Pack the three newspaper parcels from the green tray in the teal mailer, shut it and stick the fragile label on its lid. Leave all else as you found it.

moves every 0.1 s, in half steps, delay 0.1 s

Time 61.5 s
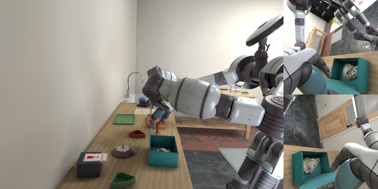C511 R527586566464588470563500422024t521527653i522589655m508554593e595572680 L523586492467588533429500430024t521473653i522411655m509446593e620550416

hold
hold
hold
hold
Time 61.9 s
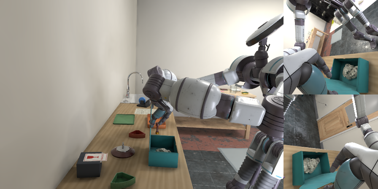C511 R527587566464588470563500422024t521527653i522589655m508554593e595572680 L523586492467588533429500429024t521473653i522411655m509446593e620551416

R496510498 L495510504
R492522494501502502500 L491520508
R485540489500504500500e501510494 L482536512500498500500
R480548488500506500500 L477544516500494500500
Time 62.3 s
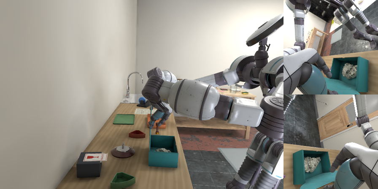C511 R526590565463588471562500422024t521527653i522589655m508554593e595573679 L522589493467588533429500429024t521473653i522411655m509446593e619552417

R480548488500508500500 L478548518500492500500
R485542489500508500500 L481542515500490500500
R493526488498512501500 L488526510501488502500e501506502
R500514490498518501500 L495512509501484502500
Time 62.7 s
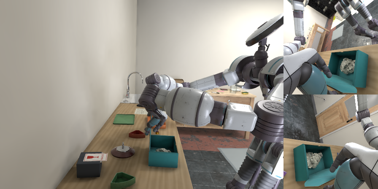C511 R522600562462589473556499417024t521527653i522589655m508554593e596577677 L517599496465588531435500424024t521473653i522411655m509446593e617556420

R505502493501524502500 L502500509500476500500
R506502495501532502500 L508502506500468500500
R505500493500536500500 L508500504501464502500
R505500493500536500500 L507500505501464502500
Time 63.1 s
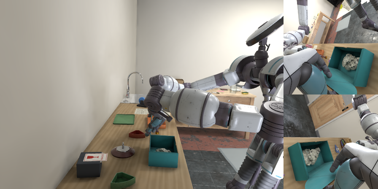C511 R523601561457588482540500408024t521527653i522589655m508554593e597577679 L517599497460588524450500414024t521473653i522411655m509446593e621556417

R508500494500536500500 L508500506500464500500
R508500494498536501500 L509500505500464500500e531486475
R509500492498536501500t500501500 L511500507500464500500e531484475
R509500492498536501500 L511500507501464502500t501498500e529486479
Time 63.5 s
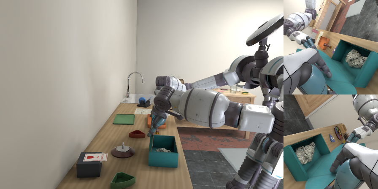C511 R524600560454589493514500401025t521526653i522589655m508554593e599578681 L519599498455589512474500403025t520474653i522411655m509446593e628555412

R510500490500536500500t501502500 L511500507501462502500
R510500490501536502500t502503500i499501500 L511498507500462500500
R510502487501538502500 L512500511500464500500t502497500
R509500485500538500500 L510500512501464502500
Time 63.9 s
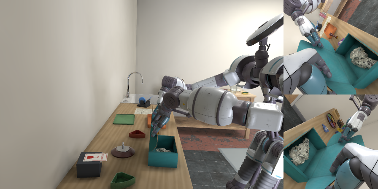C511 R526600559454588506488500401025t520526653i522588654m508554593e600580680 L521599499454589499501500400025t520474653i523412655m509446593e633552408

R509498485500538500500t503503500 L510500515501464502500i499499499
R509500482500536500500i499502501 L511500517500464500500
R508500478501536502500 L509498521498464501500t502497500i499499500
R505500475501534502500i500499500 L509498524498464501500t503497500i500500501
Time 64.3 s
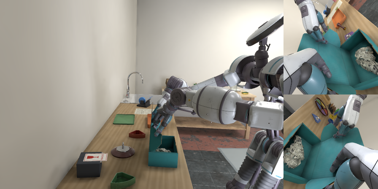C511 R528600556457589517462500408024t521527653i522590655m508554593e598584674 L523600501455589487528500404024t521473653i522411654m509446593e635551407

R504500473501530502500i500499499e478510454 L507498525500470500500m500499501
R504500473500524500500 L506498526500478500500e480504511
R503500472502516499500 L504500527500484500500t502499500e479502512
R501500473502508499500t502502499m500501500 L503500526498490501500
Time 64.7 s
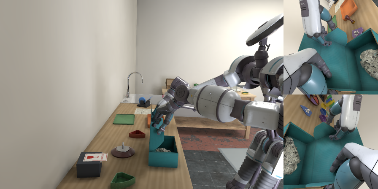C511 R529600551462589526443500418024t521527653i522589654m508554593e593588662 L525599507458588479547501412023t521472653i522411655m509446593e631552409

hold
R500502497500498500500t502500499i500501500 L500500503499502498500t503499500
R502500512500492500500t502500500 L498500488499508498500t503501500i500499500
R501500523502486499500t502498500i500502500 L497500477500514500500t502500500i500500499
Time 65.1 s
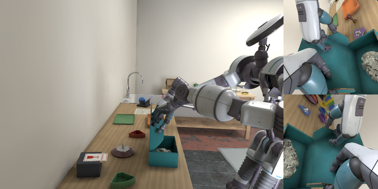C511 R529600549461588526443499418025t522527653i522590654m508555593e592588660 L525599509458588478547500412024t522472654i522411655m509445593e630552410

R499500527500478500500 L494500474500522500500t501503499i499497499
R495500525500472500500t500498500i499502500 L492502478500528500500t500500499i499499500m500500499
R493500524500468500500t500497500i499503500 L491502479500532500500t500503499i500496500
R492498519500466500500 L490500482502534499500i500498500
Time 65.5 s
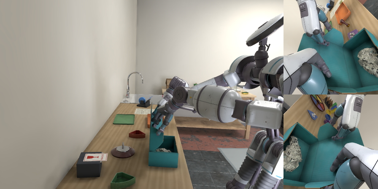C511 R528600554457588520458500409029t523524653i522592654m508555593e595586669 L524599504455588485531500405028t523475653i522409655m509445593e633550407

R499492514499468498500t499496500i499503500 L496492485502532499500t499506500i499496500
R508480509499474498500t499498500i500502500 L507484489500528500500t499503500
R518462503499478498500t499497500i500503500 L519468492500522500500t499503501i500496500
R527452498500482500500 L526452497499516498500
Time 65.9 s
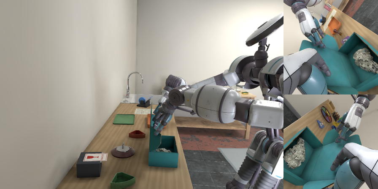C511 R528597556454588510479500402034t522520653i521595654m508555593e597582676 L524597502453588496509500400035t522480653i521405655m509445593e635549406

R522464489502486506500 L521432503499512496500e497472497
R516490482502492512500 L510422510499508493500e485468504
R511504473504494520500 L500416513500504490500e473468512
R510506468503496529500 L496414517500500484500e463468518
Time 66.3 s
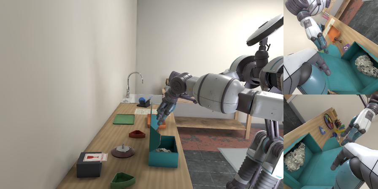C511 R533591552446584506489500401037t522519653i521597654m508555593e597579677 L528580503456590500501500400037t522481654i522403654m509445593e633542406

R515508467502498534500 L494424518499500483500
R516506469504500536500 L491438520499502483500
R513504469503500539500 L486456524499502483500
R510508468503498539500 L477472532499502483500
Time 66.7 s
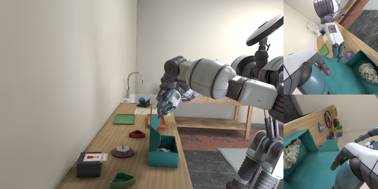C511 R535592546426567508489499401037t522519653i521597654m508555593e599586673 L526566507467595500500500400037t522481654i522403654m509445593e624538412

R507508471504498536500 L460484546499504480500
R504508473504498536500 L446484557498504476500e413484574
R497514474504496536500 L445488563500504474500e413480579
R488518473504496536500e519536485 L452494558499502477500
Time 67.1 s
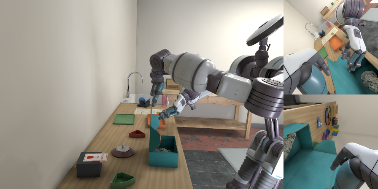C511 R535593540412548508491499400037t522519653i521597654m508555593e601592670 L519563517482598500497500400037t522481654i522403654m509445593e611536422

R482522471504498536500e519538482 L467508542498502481500
R476518468503498539500 L480516529500502487500
R476526468504496533500 L488538520500502490500
R476524473503496529500 L490546516500502490500
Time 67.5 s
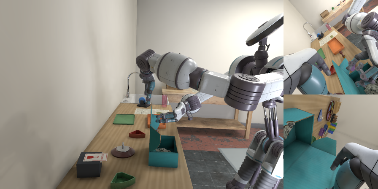C511 R530596533402521507493500400037t522519653i521597654m508555593e606603665 L513567526496600500495500400037t522481654i522403654m509445593e597535437

R480516482502498522500 L492538512499500493500
R488514489501498514500 L496532511
L498516504500500500500
hold
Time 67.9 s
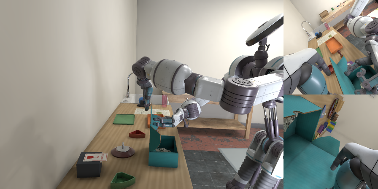C511 R526598530401509506494500400037t522519653i521597654m508555593e608607662 L511574528500600500495500400037t522481654i522403654m509445593e596538439

L502498499500500500500
hold
hold
hold
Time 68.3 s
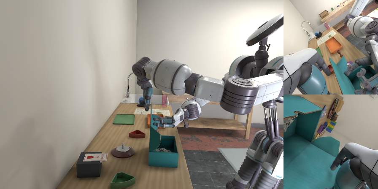C511 R527598530401509506494500400037t522519653i521597654m508555593e609607662 L512574528500600500494500400037t522481654i522403654m509445593e596538439

R497500500 L498500501
R497500500 L498500501
hold
hold
R499500498 L506500501
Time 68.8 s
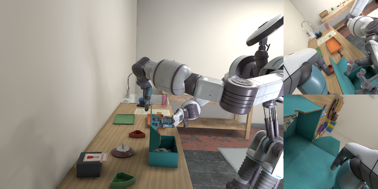C511 R526598530401509506494500400037t522519653i521597654m508555593e608607662 L511574528500600500494500400037t522481654i522403654m509445593e595538440

R497500497 L513498500
R496500493 L524496498
R497500490 L533496499501500502500
R500502490 L540498498500502503500
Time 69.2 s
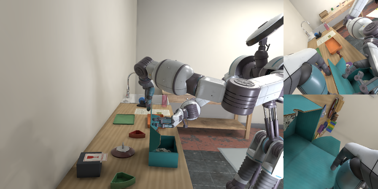C511 R526598529401509506494500400037t522519653i521597654m508555593e608607662 L515573528500600500494500400037t522481654i522403654m509445593e597539438

R506502492 L544500497500502503500e526498468
R515504496 L551504497501500504500e534500459
R520504499 L558510499501500507500e540506454
R517504499501502502500t500501500i500501500 L557516497501500507500e538510458
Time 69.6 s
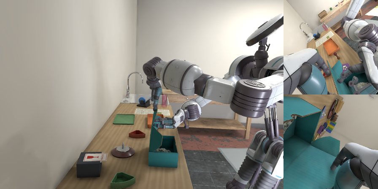C511 R528599528401509505495500400037t521518653i521596654m508555593e608608660 L524574528496600500494500400037t521481654i521403654m509445593e602539431

R510502500 L549516496502500506500e536510465
R503502500 L537520498502500506500e531510472
R498500501t500501501 L530520499501500507500t501500499
L527524498500502510500
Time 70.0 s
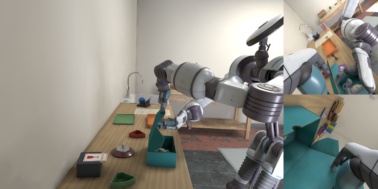C511 R531600527401509506494500400037t522518653i522597654m508555593e610609660 L534577527489599500494500400037t520481653i521403654m509445593e610540423

R497498503i499501501 L524522498502502512500t502500500
Rt498501500 L520520499502502512500
R500498503i499502500 L514518499500500510500
R517498512 L507514499501500507500
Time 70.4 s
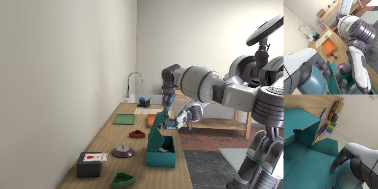C511 R531600528401509506494500400036t522519654i521597655m508555593e610610660 L538581527480598501494500400037t521481653i521403654m509445593e617543417

R541502521t498500500 L504512499501500504500t502500500
R567508531t500498500e535512536 L503510500501500504500i500500501
R583508535e543514540 L503510500501500504500
R586506536i501500500e549514540 L500510500501500504500t502499500
